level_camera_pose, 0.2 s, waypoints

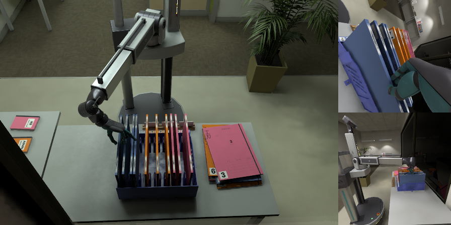R -213 1092 739, 6 90 -43, 95 8 31, 12, tips 16 36 122, 21 64 123, 4 63 123, -15 128 107, -28 74 108. Base. Camera 1359, 2 76 65, 100 -3 0
R447773435506590457595508531012t500500500i500500500m500500500r500500500l500500500 B500500500

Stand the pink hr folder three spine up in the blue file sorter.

R450763435508590457595507532000t500512494i500490498m500497498r503466513l500490500
